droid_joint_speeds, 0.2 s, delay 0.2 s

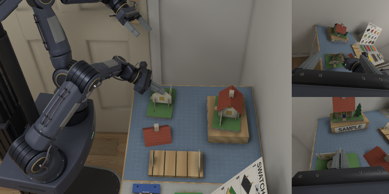R joints -57 68 14 79 90 -64 116, 442 269 908, 82 4 -57, 5 -100 0, 2. L joints 2 -16 -52 106 40 70 106, 333 433 1094, 76 -43 -48, -23 -87 43, 110. Torso joints 456. Base. Camera 697 -864 2136, -19 65 -74, 97 22 -6

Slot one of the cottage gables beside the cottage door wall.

[0.00, 0.05, -0.01, -0.01, -0.03, 0.01, 0.05, 1.00, 0.00, 0.00, 0.00, 0.00, 0.00, 0.00, 0.00, 0.00, 0.000, 0.000, 0.000, 0.00]
